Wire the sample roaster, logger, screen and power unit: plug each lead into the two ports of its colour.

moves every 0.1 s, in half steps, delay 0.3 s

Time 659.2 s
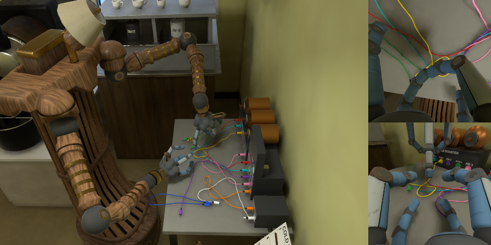C539 R491806549571505571547571447076t500452679i548500679m500548679r452500679e404753415 L523797581515598515571500429000t500505660i614500678m506494660r386500678e496688666

Lt500499498i491500503m495504495r509500503
Lt500503501i492500502m495498500r508500502
R498498499 Lt500505502i503500499m497496501r497500499
R503492493500504500500 Lt500507502i515500495m497493502r485500495
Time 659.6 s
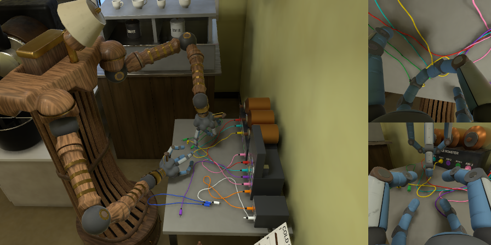C539 R491806549571505571547571447076t500452679i548500679m500548679r452500679e404753415 L523797581515598515571500429000t500506659i603500682m506494659r397500682e496688666

R511484481499510502500 Lt500512502i530500488m497488502r478500492
R520470463498520504500 Lt500513502i531500485m498486503r466500482
R529456447497530503500 L496498500i530500482r474500486
R539448436496536505500 L487498505499502502500i522500485r482500489
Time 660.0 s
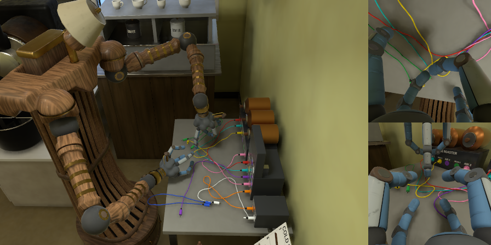C539 R492805547572505569546571446076t500452679i548500679m500548679r452500679e404753415 L523797581515598515571500429005t500513661i608500680m502488661r392500680e496688666

R543444431497538507500 L476500511499504502500t500501500m499499500r487500490
R543444431497540507500 L455504524497506503500t500499500r491500492
R545444432496542505500 L432506536493510506500e476500546
R543446436496540505500 L418508543492516509500m500501500e468500560
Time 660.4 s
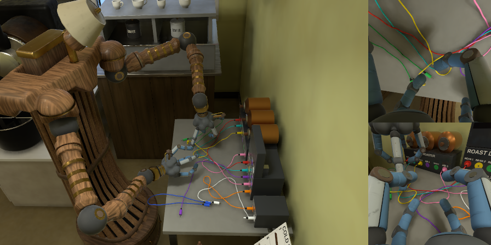C539 R500796535585510551530571436076t500452679i548500679m500548679r452500679e403748412 L522797582515598514570500429028t500524663i643500660m501476663r362500665e496688667

R539450440498536506500 L412508547492518509500t500499500e462504562
R528460455498528504500 L410510546493520512500m500501500
R519474471499518502500 L411510544492520514500t500499500m500501500
R509486484500510500500 L413514545492520514500t500499500m500501500
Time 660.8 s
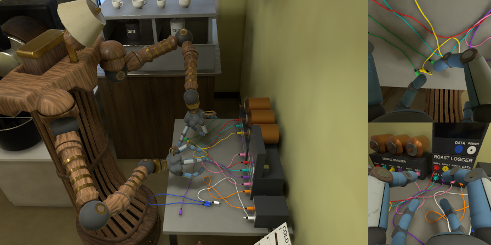C539 R510785519596516525507570429076t500452679i548500679m500548679r452500679e407739411 L507799589511599508563499422026t500523663i645500659m500477663r354500658e490688677

L413520545494518513500m500501500e459510554
L424534539496512509500
L442546529498506506500
L465544515
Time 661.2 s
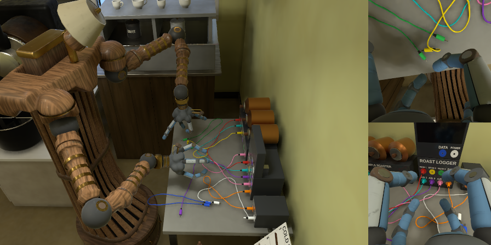C539 R514780513597518514498570428076t500452679i548500679m500548679r452500679e410736411 L488802599503600501551499414024t500522663i645500659m500478663r354500657e480690692

L485532504
L496518500
hold
hold
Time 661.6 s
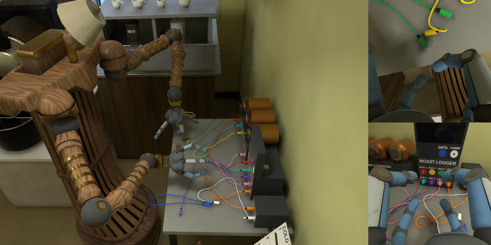C539 R514780514598517513498570428076t500452679i548500679m500548679r452500679e410737411 L477811604500600499547499412023t500521663i645500659m500478663r354500657e475696699

L496496498500502500500
hold
hold
hold
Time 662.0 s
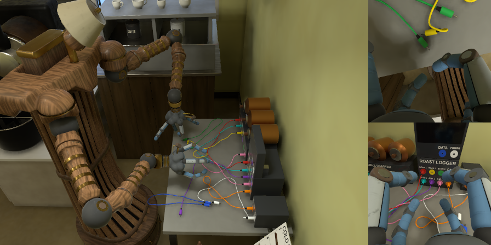C539 R514780513598517513498570428076t500452679i548500679m500548679r452500679e410737411 L477812604500600500547500412023t500521663i645500659m500479663r354500657e475697699

hold
hold
R497498497
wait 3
L504506500500504500500
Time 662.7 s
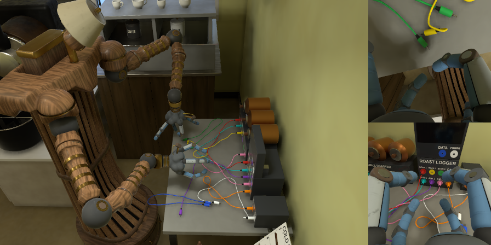C539 R514780513598517513498570428076t500452679i548500679m500548679r452500679e410737411 L477812604500600500546500411023t500521663i645500659m500479663r354500657e476697699

L513516499500510500500
L523530497501522498500
L529542497501530498500
L523546497500528500500
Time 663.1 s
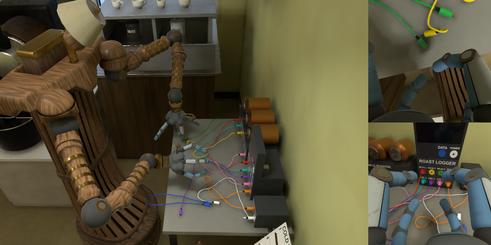C539 R514780513598517513498570428076t500452679i548500679m500548679r452500679e410737411 L478813604500600499544500410023t500521663i645500659m500479663r354500657e476697698

L514542497500520500500
L505534498501510498500
L500526500
L498518499
